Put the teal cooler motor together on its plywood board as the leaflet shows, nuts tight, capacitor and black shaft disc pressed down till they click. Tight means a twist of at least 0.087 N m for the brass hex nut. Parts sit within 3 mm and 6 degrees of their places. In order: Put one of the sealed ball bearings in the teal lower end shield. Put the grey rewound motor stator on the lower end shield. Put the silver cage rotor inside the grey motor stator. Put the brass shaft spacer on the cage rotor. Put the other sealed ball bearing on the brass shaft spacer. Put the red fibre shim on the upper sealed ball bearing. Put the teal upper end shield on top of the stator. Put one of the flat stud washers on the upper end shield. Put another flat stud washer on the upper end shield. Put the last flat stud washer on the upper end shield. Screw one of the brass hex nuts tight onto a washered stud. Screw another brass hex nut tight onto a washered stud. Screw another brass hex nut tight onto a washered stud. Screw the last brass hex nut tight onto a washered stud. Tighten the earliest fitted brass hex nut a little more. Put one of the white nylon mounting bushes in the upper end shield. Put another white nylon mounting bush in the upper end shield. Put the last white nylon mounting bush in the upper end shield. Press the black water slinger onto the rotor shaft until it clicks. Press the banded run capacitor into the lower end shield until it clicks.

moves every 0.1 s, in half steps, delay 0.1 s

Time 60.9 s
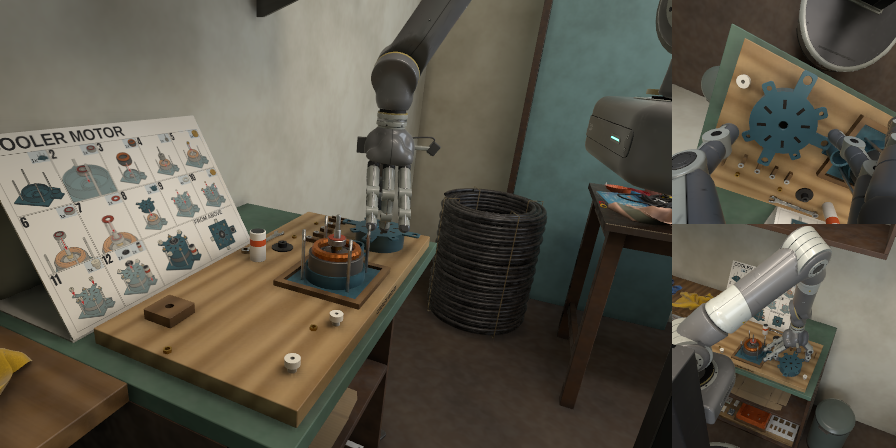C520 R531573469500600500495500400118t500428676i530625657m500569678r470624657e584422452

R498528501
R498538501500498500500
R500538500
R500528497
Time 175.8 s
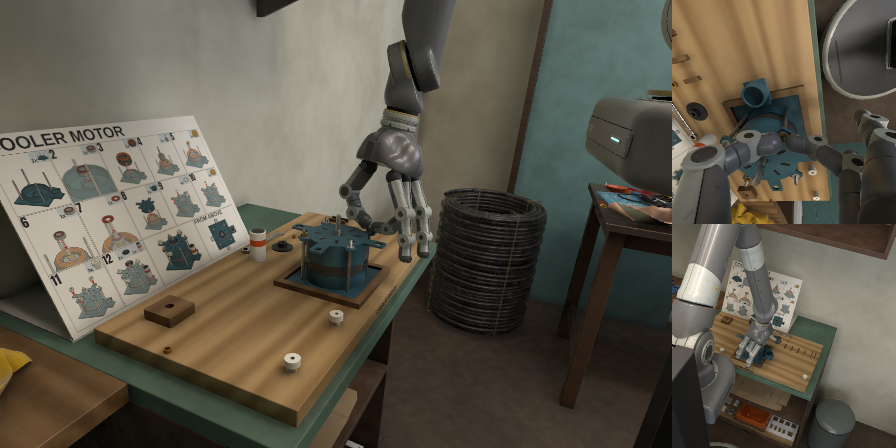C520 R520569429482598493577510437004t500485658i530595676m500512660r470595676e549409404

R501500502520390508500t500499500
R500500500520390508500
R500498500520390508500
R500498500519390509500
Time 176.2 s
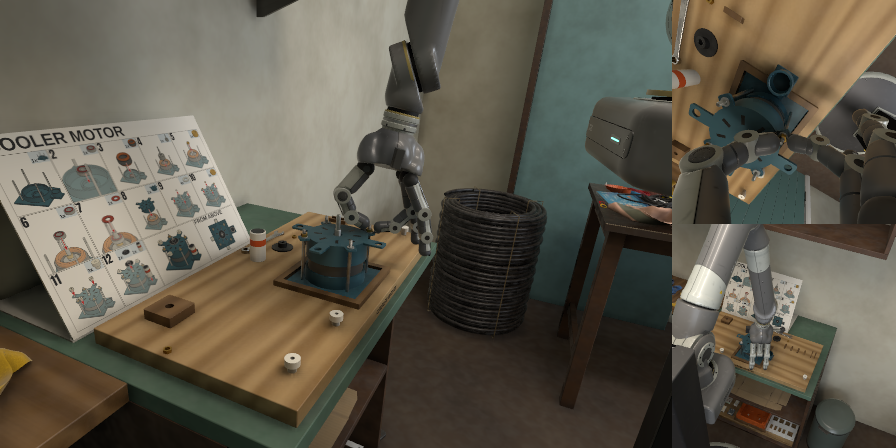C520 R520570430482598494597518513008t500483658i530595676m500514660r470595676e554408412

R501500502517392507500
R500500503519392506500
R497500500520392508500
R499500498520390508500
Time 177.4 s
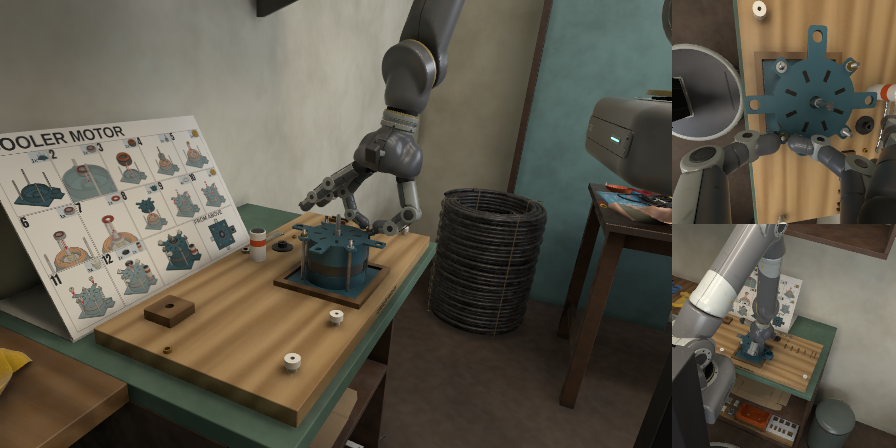C520 R520569430482598493410486541008t500483658i530622659m500515660r470623659e566409427

R502500499511438505500r500503497
R500500500i500500499r500503497
R500500500500500500500r500505496
Ri500501499r500505496
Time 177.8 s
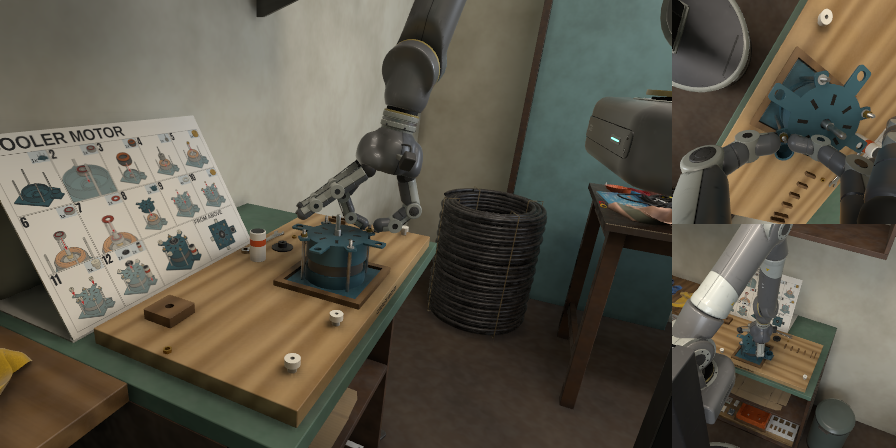C520 R520569430482598493402481492008t500483658i530624658m500515660r470620661e568409430

R499500498500498500500
R499500498504478502500r500503497
R500500500508462501500
R500500500506474501500
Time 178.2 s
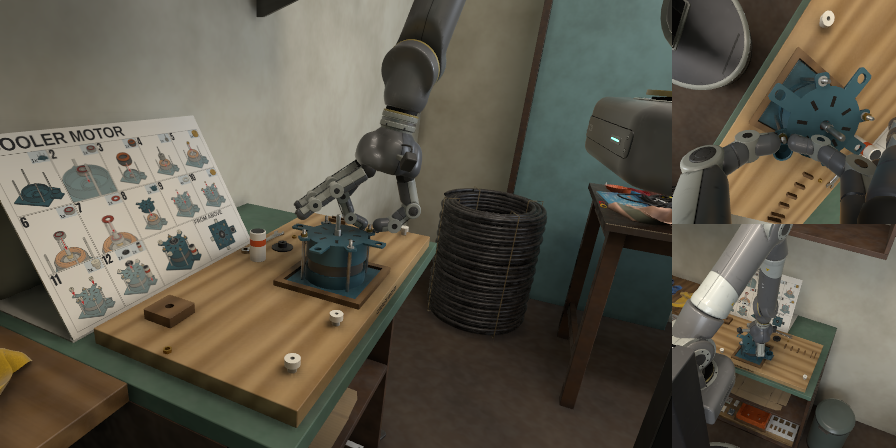C520 R520569429482598493403481485008t500483658i530625656m500515660r470624658e568409430

R499500498
hold
R500500500500500500500
R500500500t500504500m500495500
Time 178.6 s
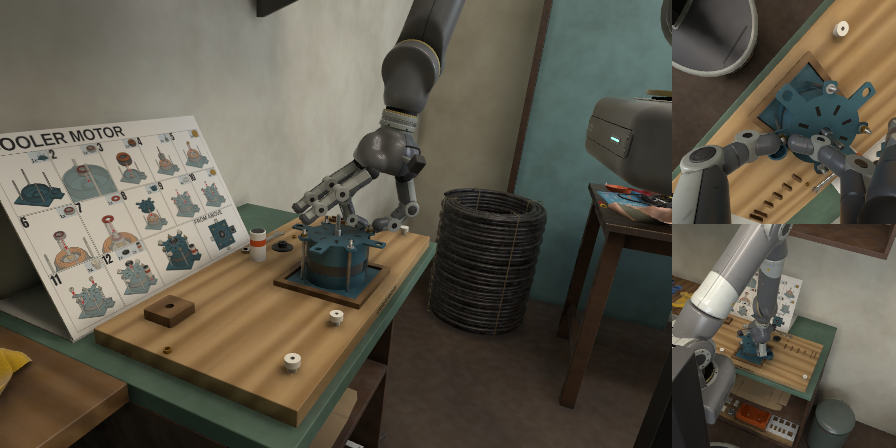C520 R520569429482598494405481474008t500483658i530625657m500515660r470624657e567409430

Rt500505500
Rt500501500m500495500
Rt500501499m500497498
Rt500506496i500495504m500488493r500495504
Rt500513492i500493506m500480486r500493506
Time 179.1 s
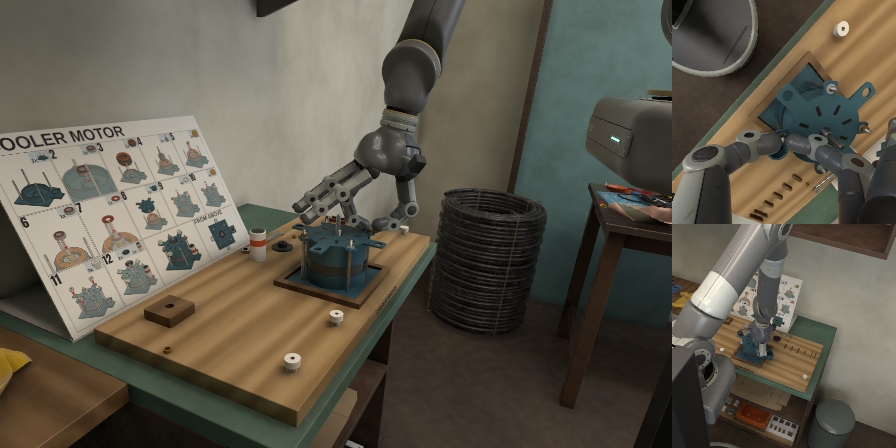C520 R520569429482598494405481474004t500485658i530625657m500512661r470624657e568409429

R500500500500502500500t500517488i500493506m500474481r500492506
R500502500498512501500t500517489i500492506r500492506
R500502500497524500500t500518488i500492506m500473481r500492506
R500502500493540497500i500492506r500492505
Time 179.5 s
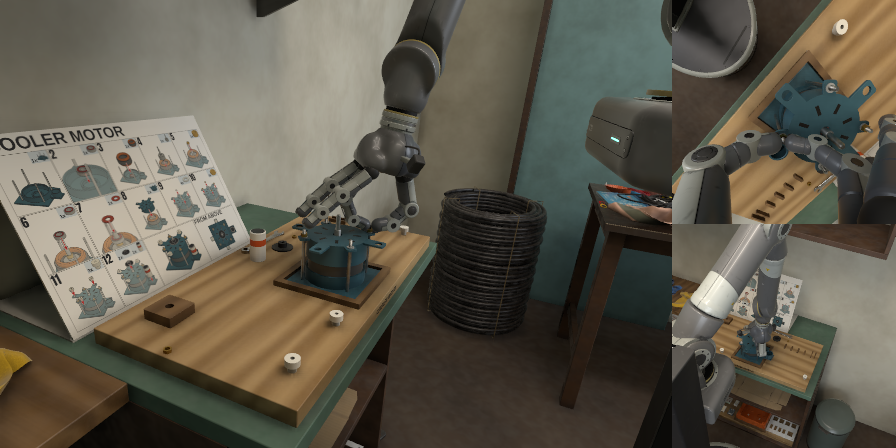C520 R520569429482598494404481477003t500485658i530617663m500511660r470616664e567409429

R500502500488556497500i500492505r500492505
R500502500488562497500i500492505r500492505
R500502500488564497500i500492505r500492505
R500502500488564497500i500492505r500492505
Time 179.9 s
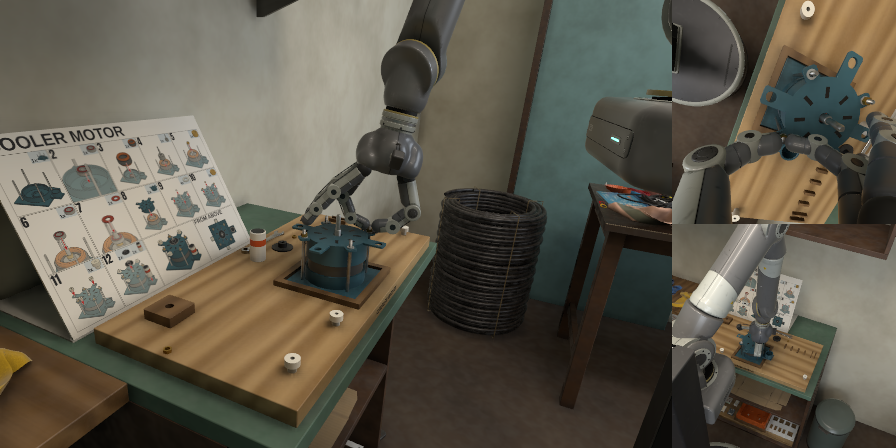C520 R520569429482598494403483516003t500486658i530607670m500512660r470606670e566409427

R500502500488562497500i500493504r500492504
R500502500490556497500
R500502500490550497500
R500502500492540499500r500497501
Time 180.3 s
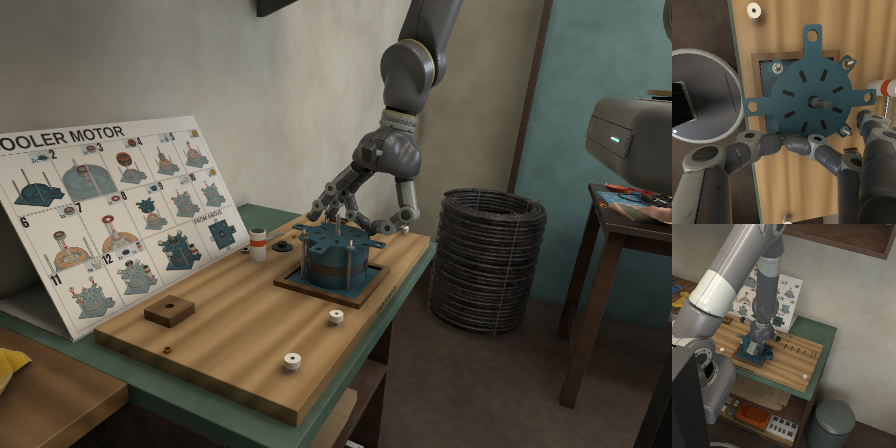C520 R520569430482598494419489558002t500486658i530599675m500511660r470597675e564408426

R502502499494528499500
R502502499497514500500
hold
hold
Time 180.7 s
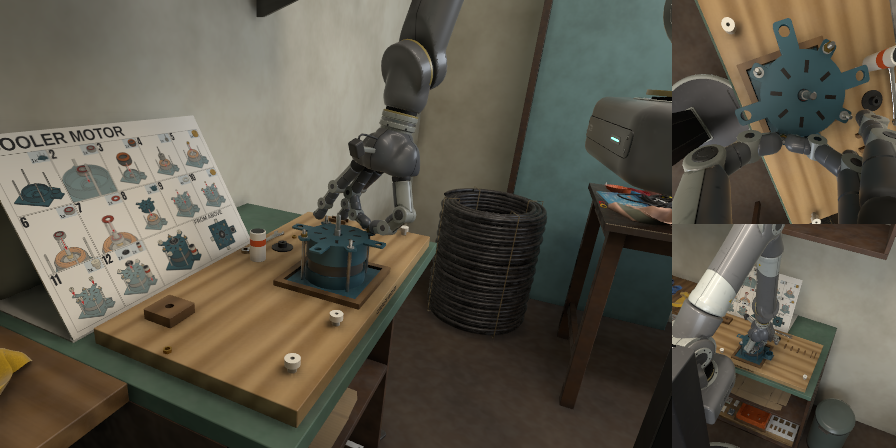C520 R520569430482598494434493575002t500486658i530598675m500511660r470594676e564408425

R502502499497518500500
R502502499493534497500
R502502499492542496500
R502502499490546497500
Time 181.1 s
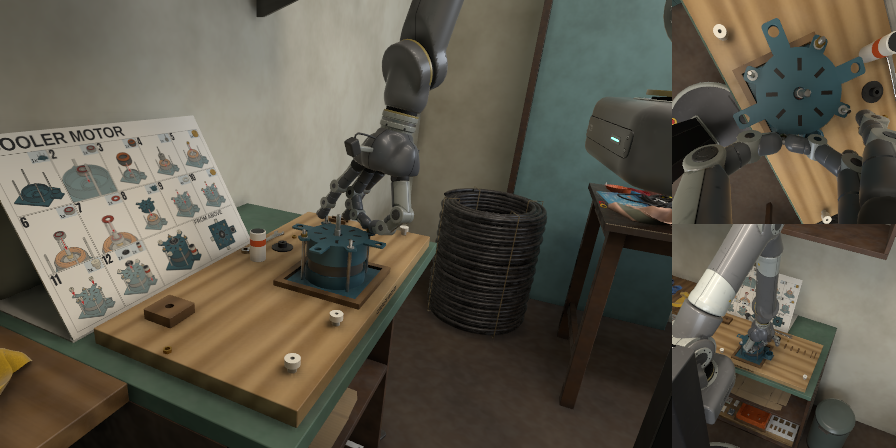C520 R520569430482598494444495583002t500486658i530598675m500511660r470594676e564408425

R502502499492548499500
R502502499492548499500
R502502499490546497500
R502502499490546497500
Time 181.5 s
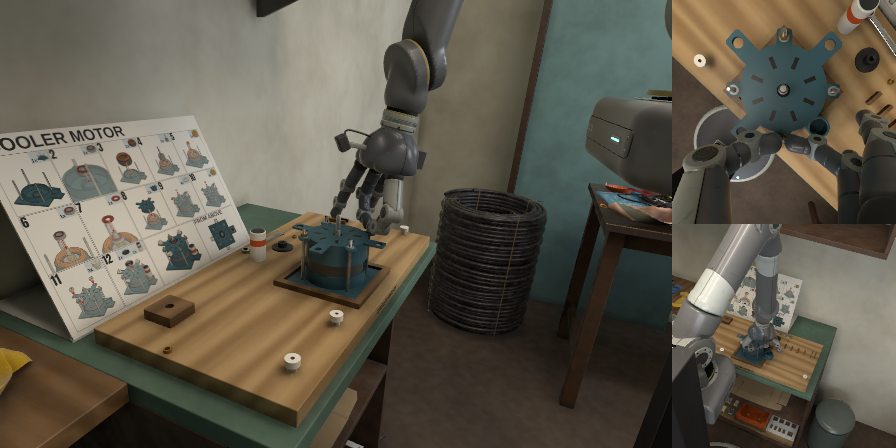C520 R520569430482598494476501597002t500485659i530598675m500511660r470594676e563408424

R502502499490548497500
R502502499492546496500i500499500m500474482
R502502499493536497500
R500502497494526499500
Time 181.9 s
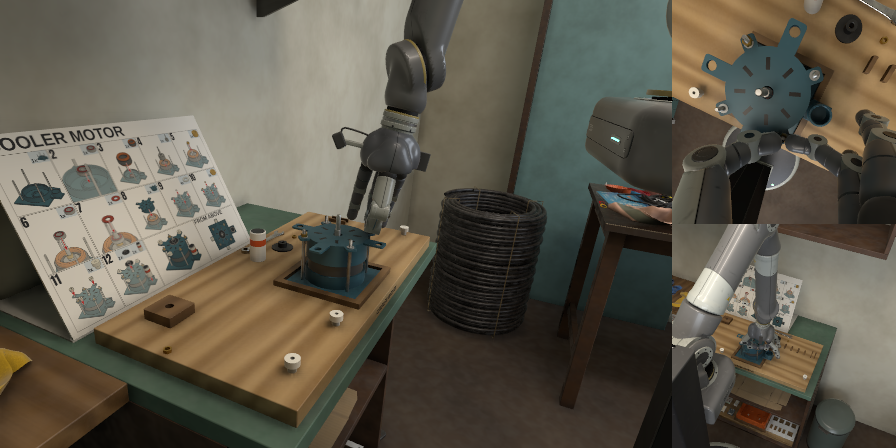C520 R520569430482598494510508599003t500485659i530598675m500512660r470594676e561408422

R499502498497514500500i500498501
R499502498499506498500
hold
hold
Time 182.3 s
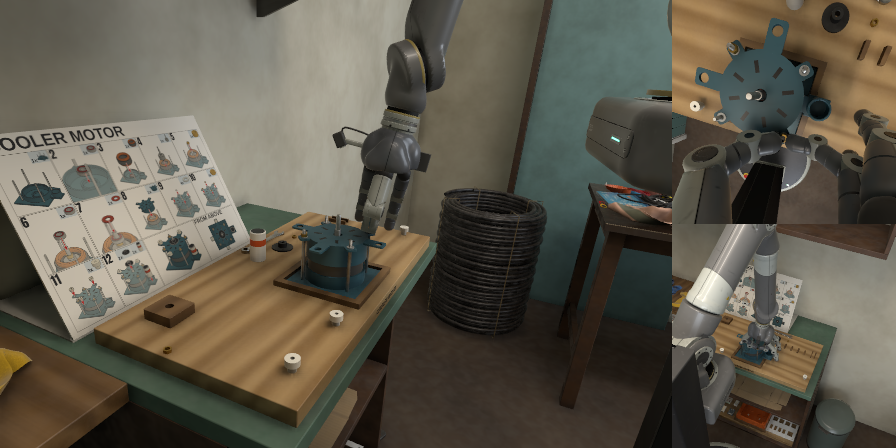C520 R520569430482598494522509597003t500485659i530596676m500512660r470594676e561408421

R500500500500500500500
hold
hold
hold
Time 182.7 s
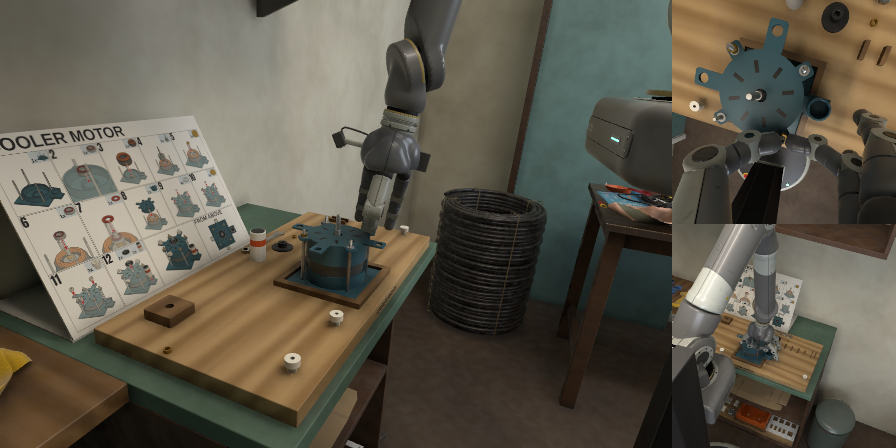C520 R520569430482598495521509597003t500485659i530595676m500512661r470594676e561408420

Rt500516488m500477485
Rt500507496m500490495
Rt500499500m500500501
Rt500498500m500502500
Rt500496500m500503500
Rm500504500
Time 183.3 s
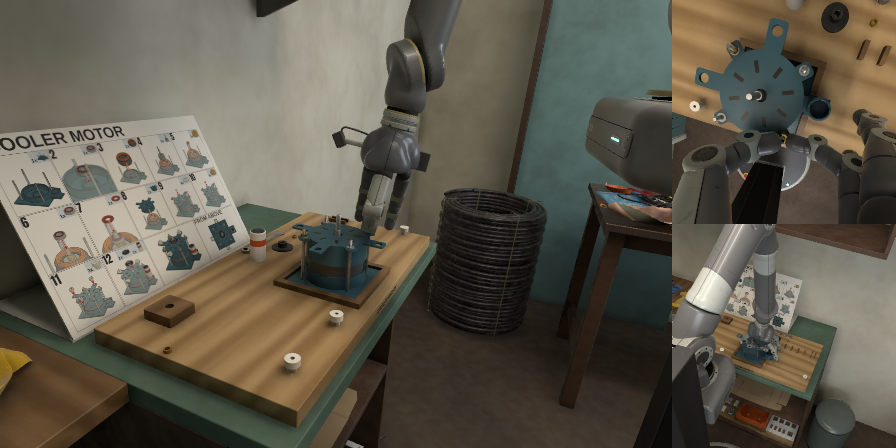C520 R520569430482598495522509597004t500484659i530595676m500512661r470594676e561408420

Ri500502499r500502499
Rt500500499i500515491m500501499r500515492
Rt500501499i500517491m500500499r500520489
Ri500516490r500517490
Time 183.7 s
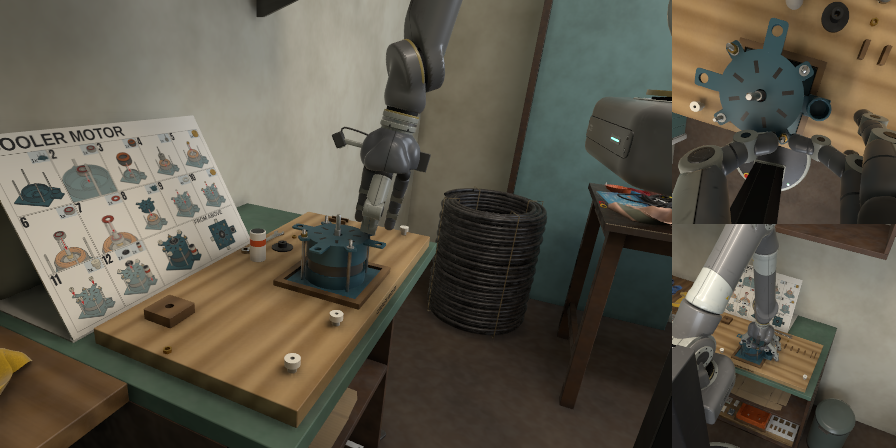C520 R520569430482598495522509597011t500481659i530599675m500515661r470598674e561408421

Ri500515489r500514490
Ri500511491r500512491
Rt500501500i500512490
Rr500505496
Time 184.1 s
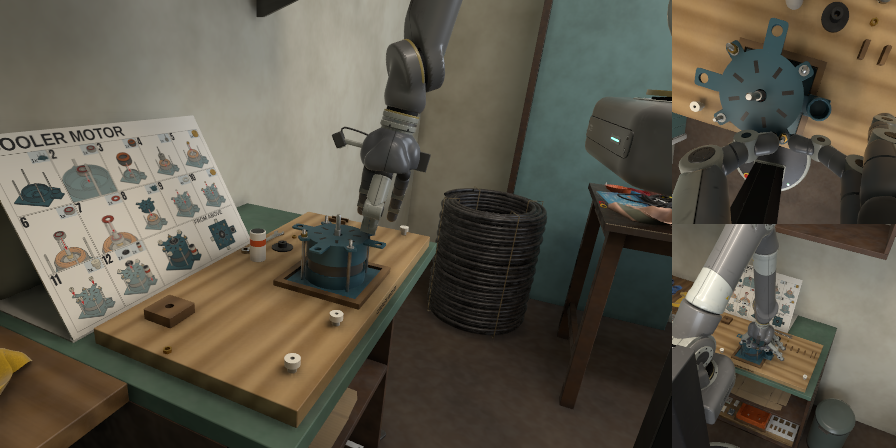C520 R520569430482598495522509597010t500482658i530616664m500515660r470619661e561408421

Ri500504496
Rt500499500m500502500r500501499
R500490500i500502498
R499474498498498501500i500504496
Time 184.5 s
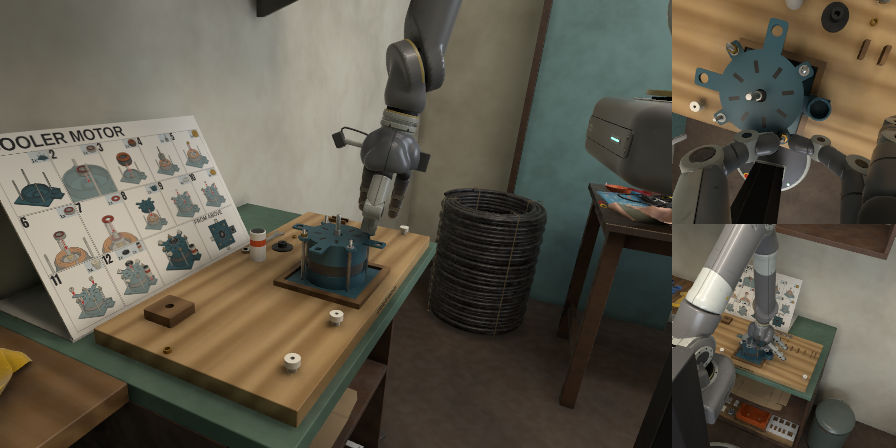C520 R520569430482598495522509597009t500483658i530622659m500515660r470624657e561408421

R488458487499486498500
R471446474500472497500
R443452452502456496500
R422466433502442496500
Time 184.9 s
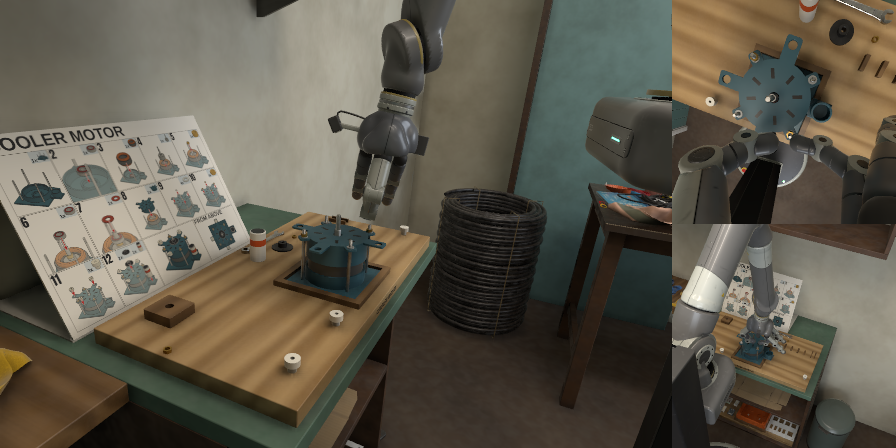C520 R517561427483598492511510599012t500482658i530622660m500517660r470625657e562402411

R410486419504430495500
R406500417505424494500
R406512417507420495500
R409518417506420498500
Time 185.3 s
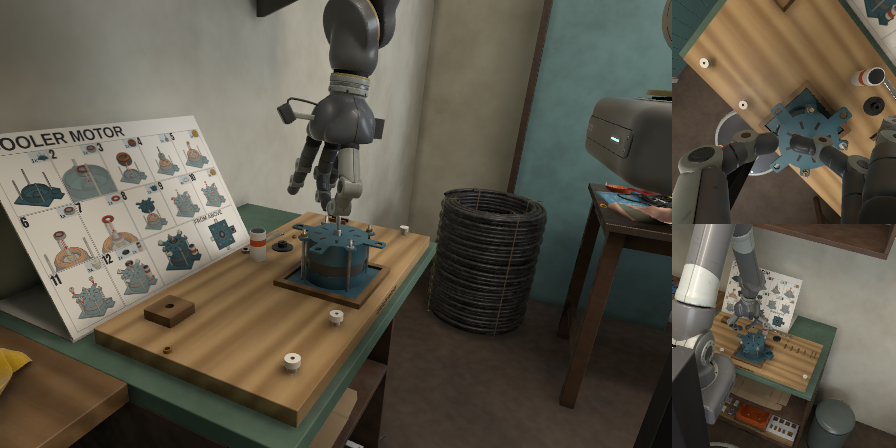C520 R499557411492599489462507592012t500482658i530622660m500517660r470625657e553404399

R411522421507420500500
R413526422507420500500
R414532421506420501500
R414538421507420503500
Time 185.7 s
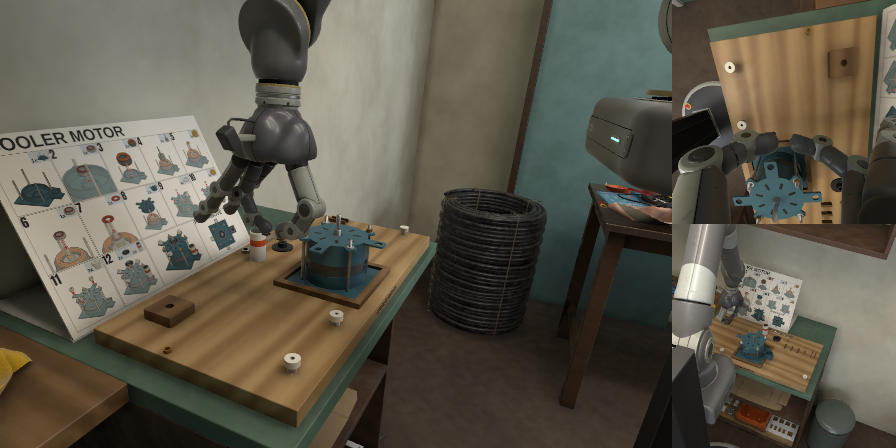C520 R479562393500600492415504553012t500482658i530622660m500517660r470625657e539414391

R415544423506424505500
R417550422506430505500
R427556432505440507500
R440560444503452505500
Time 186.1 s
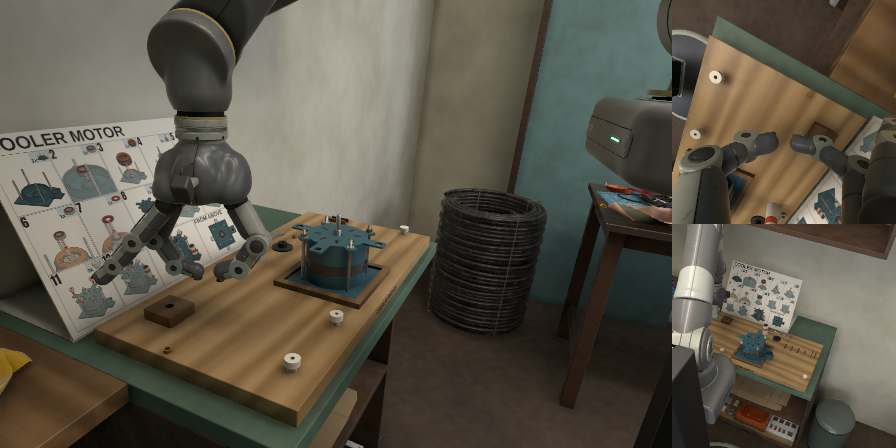C520 R461571376502600497400502497012t500482658i530622660m500517660r470625657e526430384

R463550465502468503500
R482536486501482504500
R493518497499492506500
hold
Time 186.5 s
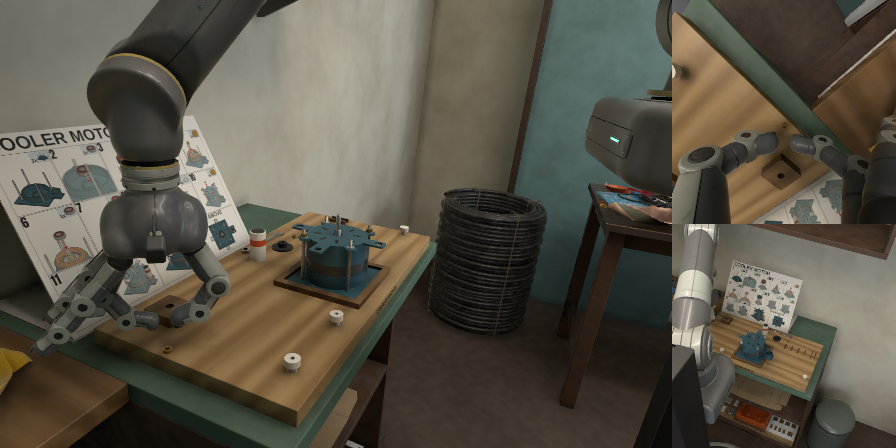C520 R451582367501600500405501470012t500482658i530622660m500517660r470625657e519443380

hold
hold
R501512502502504499500
R500524503502508499500
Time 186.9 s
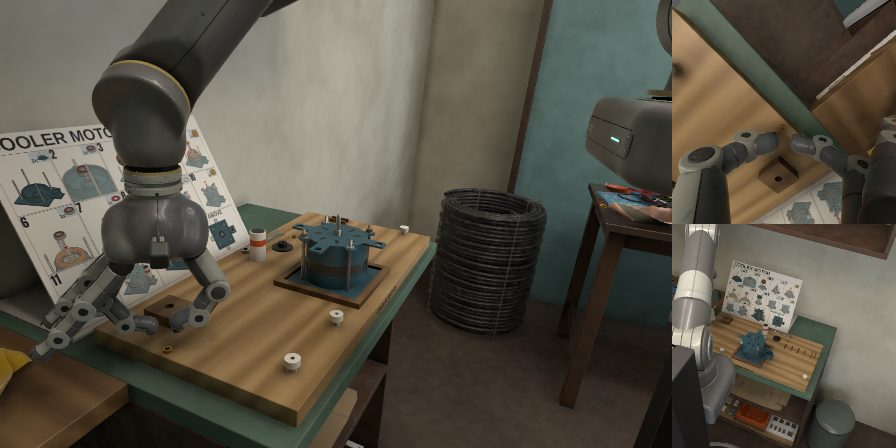C520 R451583367499600499405499469012t500482658i530622660m500517660r470625657e519443380

R501532502
R501532502500504500500
R500522500
R500514500
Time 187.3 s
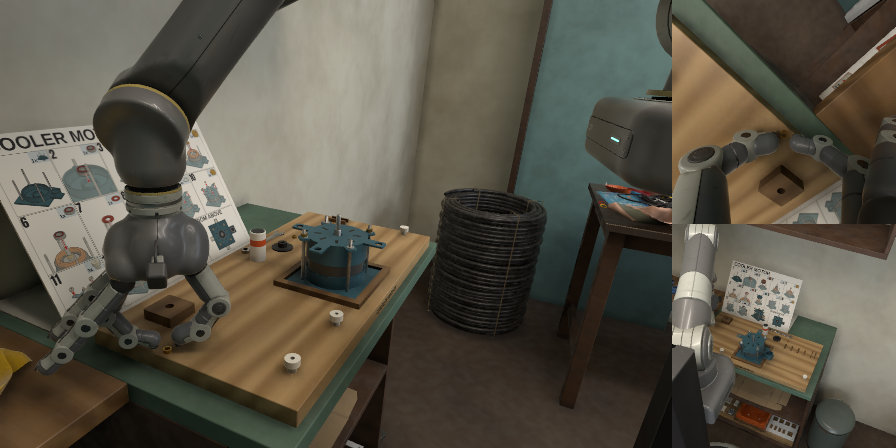C520 R451589368500600500404500473012t500482658i530622660m500517660r470625657e517447379

hold
hold
hold
hold
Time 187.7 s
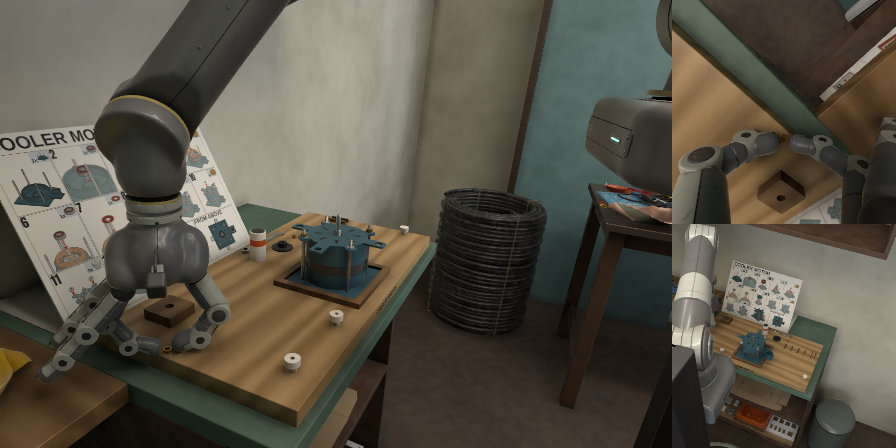C520 R451591368500600500404500473012t500482658i530622660m500517660r470625657e517449379

Rt500505500i500503497m500496500
Rm500495500
R500498500t500505500m500495500
Rt500504500m500495500
Rt500504500m500495500
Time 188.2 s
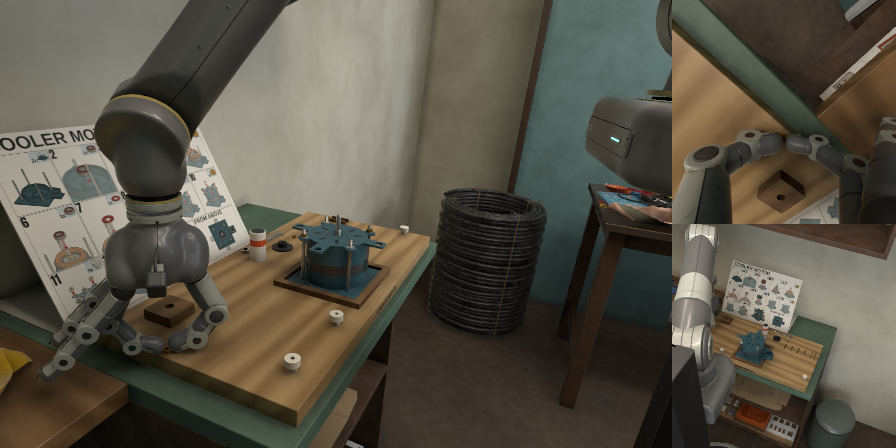C520 R451591368500600500404500473003t500486658i530621660m500512660r470625657e517449379

Rt500500499i500503497m500498499r500499501
R500500500t500501497i500500499m500496497r500495505
R500494500i500497502r500493506
R503482500500498500500t500504498i500497503m500495498r500492506
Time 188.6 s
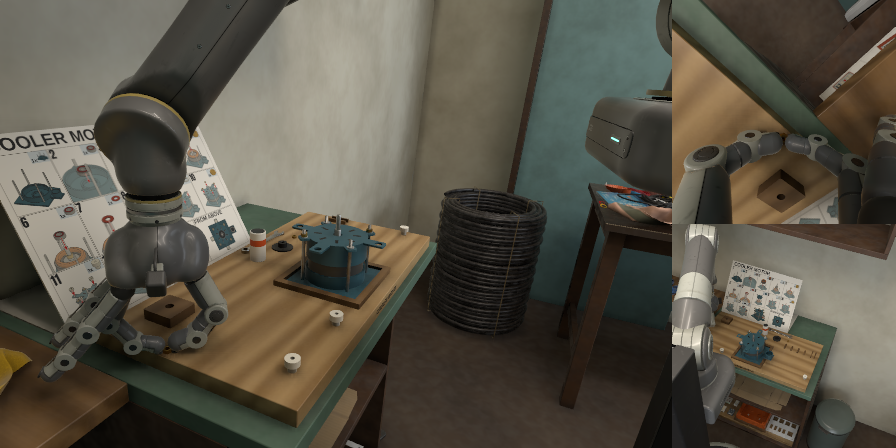C520 R451591368500600500404500473003t500486658i530618663m500512660r470623659e517448379

R513464508500490500500i500499501r500495504
R526448519500482500500
R547436535500472500500i500499501r500501499
R569434552499460498500
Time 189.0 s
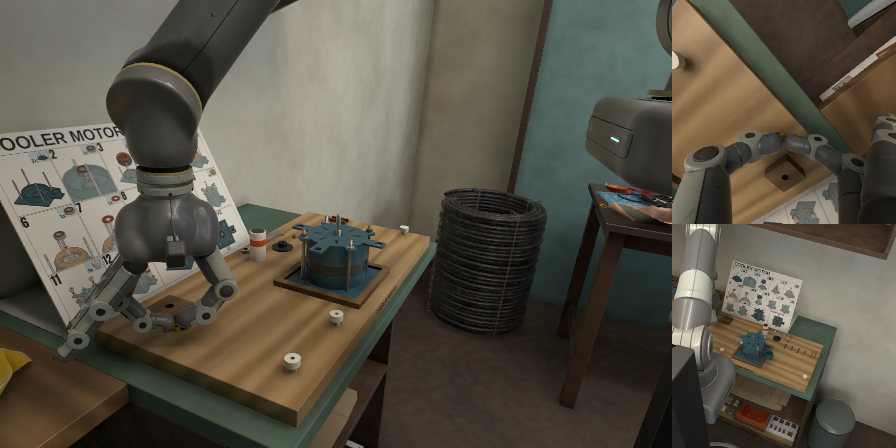C520 R455582370500600500407500464002t500486659i530616665m500512661r470612667e520441381

R583440561499452498500
R592450567502448499500
R595458567500444497500
R596462569500444497500
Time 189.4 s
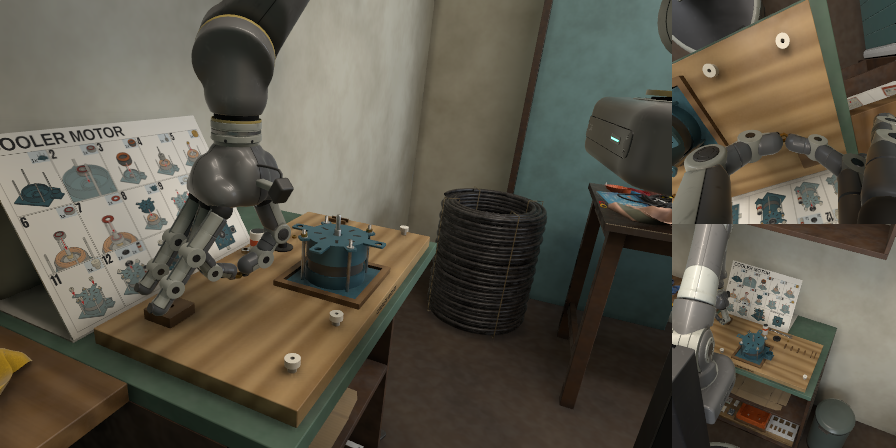C520 R474569384499600500427499432002t500486659i530615666m500512661r470609669e532423392

R596468572500444497500
R596472569500446497500
R595476567500452497500
R591480565499458498500
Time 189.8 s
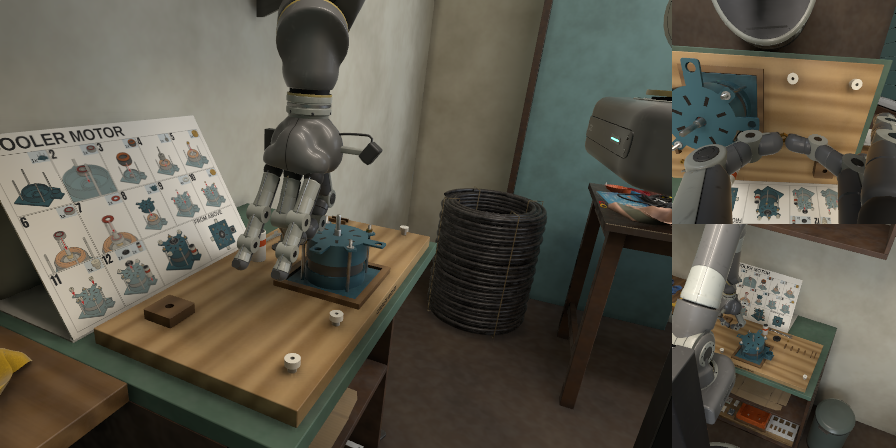C520 R495562399500600500461500408002t500486659i530615666m500512661r470609669e546411405

R574488555499468498500
R557496543500480497500
R532506524502490499500
R513514508
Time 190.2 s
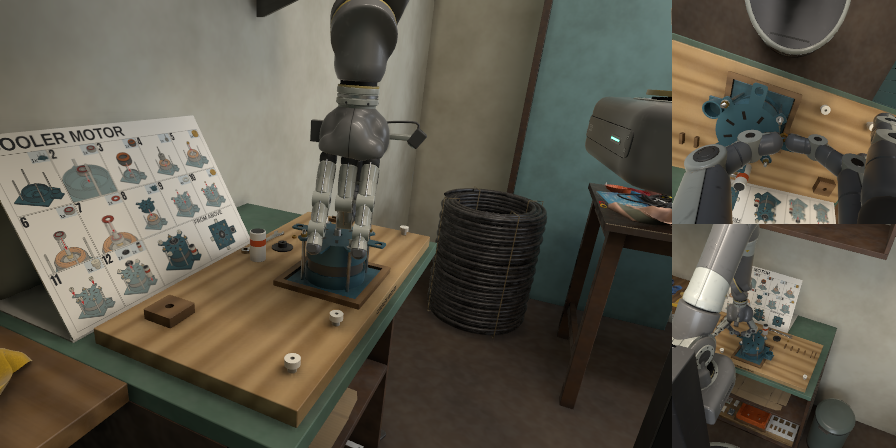C520 R510560410500600500482500402002t500486659i530615666m500512661r470609669e558405413

R504510502499500498500
hold
hold
hold
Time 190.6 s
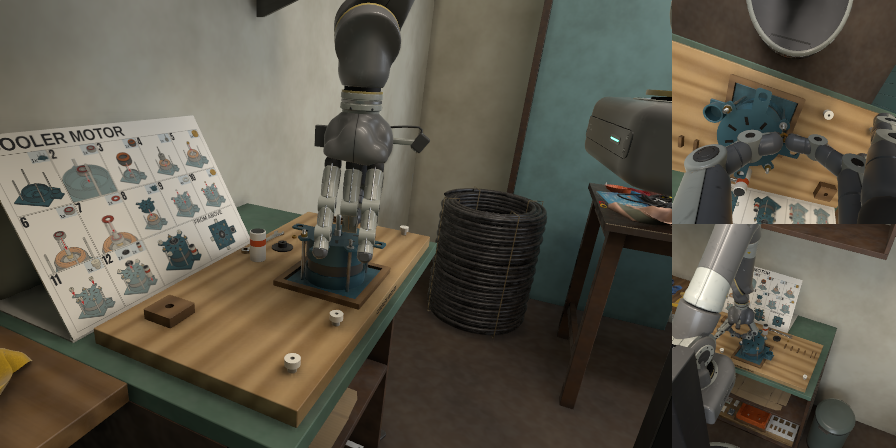C520 R511562411500600499482499402002t500486659i530615666m500512661r470609669e558406414

R497510500
R498520501
R498522501
R500518500
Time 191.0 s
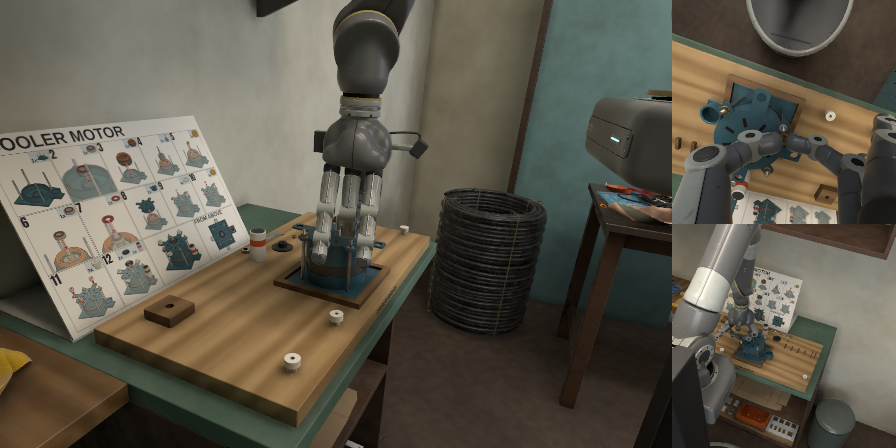C520 R510564411500600499482499402002t500486659i530615666m500512661r470609669e556407414

R500516500
R500514500
R500510500
R500508500t500503498m500494496
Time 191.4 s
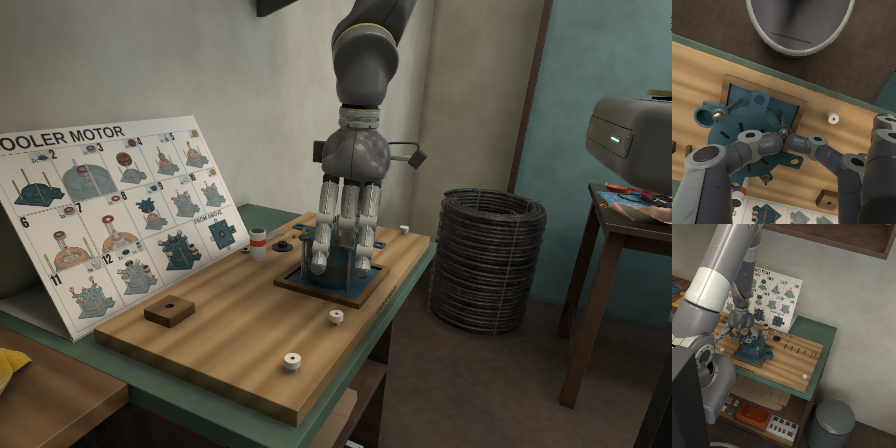C520 R510568411500600499482499402002t500486659i530615666m500512661r470609669e553410415

hold
hold
hold
R502502499510504503500t500504498m500493497
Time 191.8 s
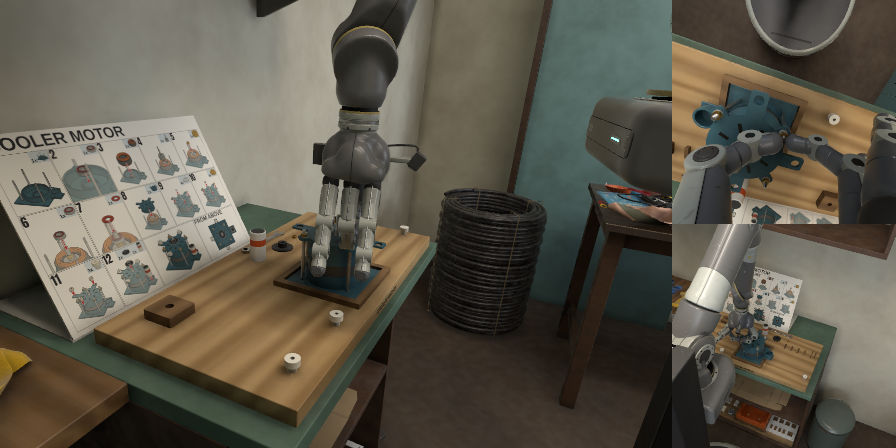C520 R510568410500600500482500402002t500486658i530615666m500512660r470609669e553410415

R502500499516514506500t500505497i500497502m500491495r500502498
R502500496517528507500i500496503m500490495r500501499
R502500496514540510500i500496503r500501500
R500500497511556512500t500506497i500495503r500502499
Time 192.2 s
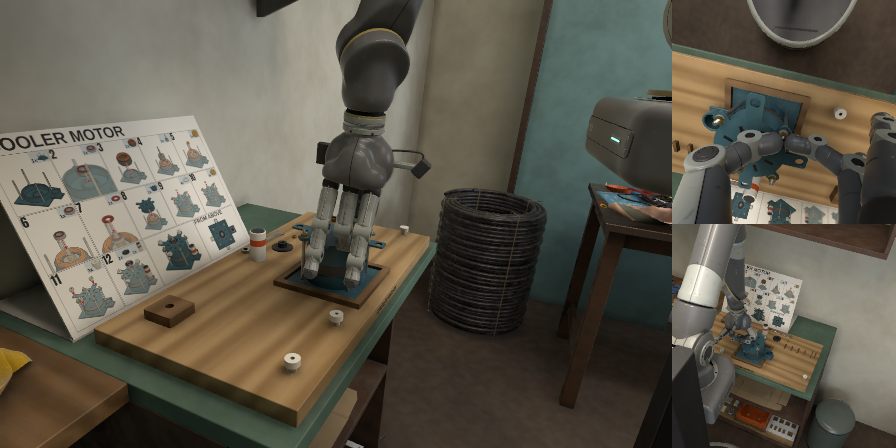C520 R510568410496599510467508406002t500486659i530612668m500511660r470606671e549408402

R500500497510570515500
R500500497506584515500
R500500500500598517500i500496502r500499500
R500500500495608521500i500495503
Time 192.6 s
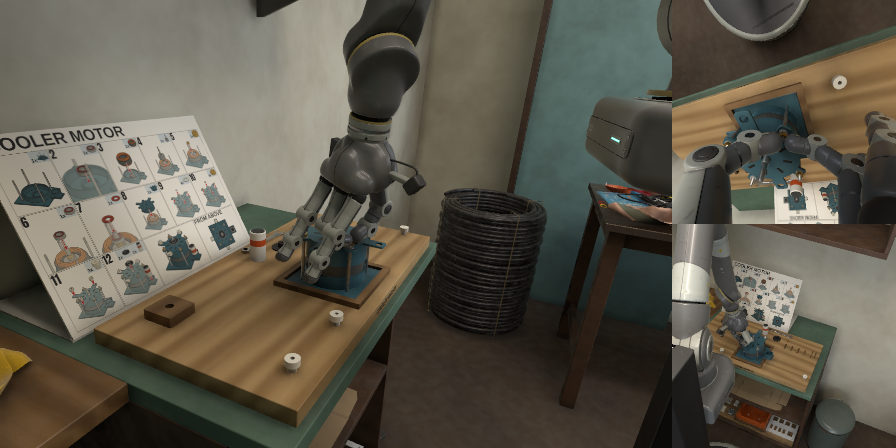C520 R510568410494598518421506439002t500486659i530607671m500511660r470609670e545407385

R500500500495610521500i500494503r500499501
R500502500492608520500i500495502m500491495r500495503
R500502500492608520500
R500500500493608522500i500496502r500498501
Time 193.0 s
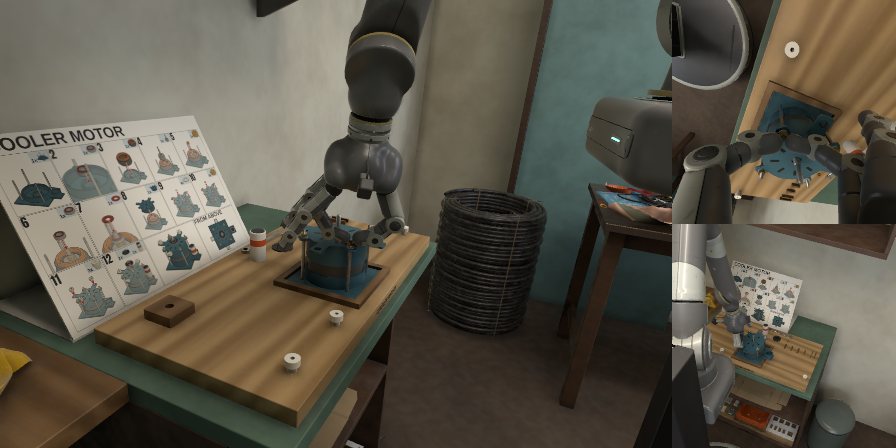C520 R511568411494598518402491519002t500486659i530600674m500512661r470605672e544408379

R497500500495608521500i500495502r500498501
R497502500492608520500
R498502501493608522500
R498500501495608521500r500498501
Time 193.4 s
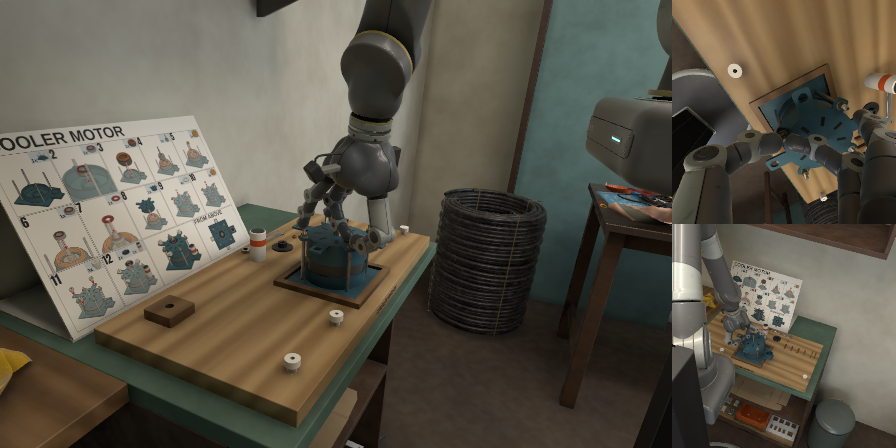C520 R511568411494598518451481585002t500486659i530595676m500512661r470602673e543409374

R498502501494608519500
R498502501493608522500
R498502501493606522500r500498501
R500502500493606522500
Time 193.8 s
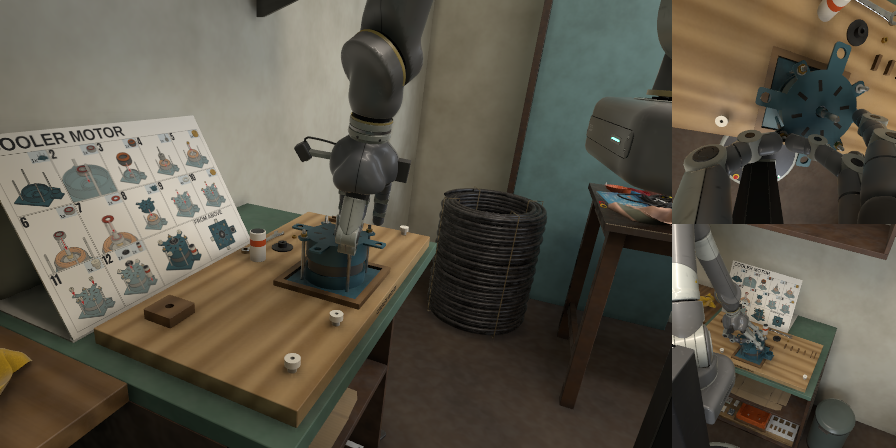C520 R511568411494598519534485593002t500486659i530594676m500512661r470601674e542411367

R500502500494608519500
R500502500494608519500
R500502500495608521500
R500502500494578516500e496514471
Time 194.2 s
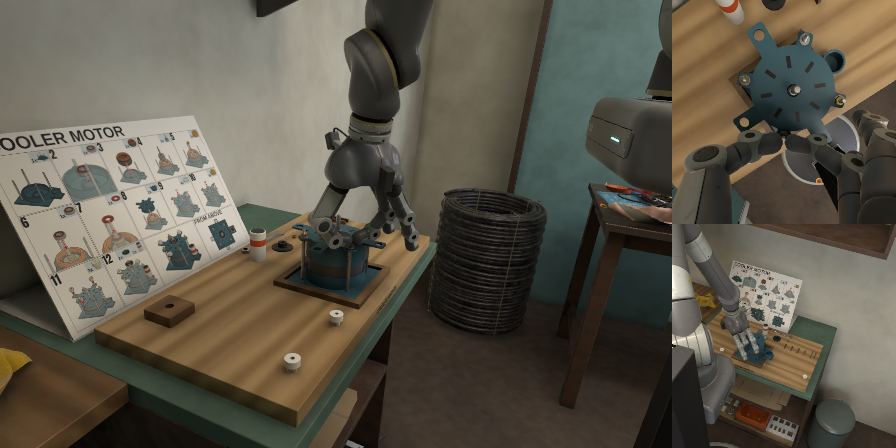C520 R511568410494598519593498537002t500486659i530594676m500511660r470600675e541414358

R498500501497534507500
hold
hold
Rr500499500
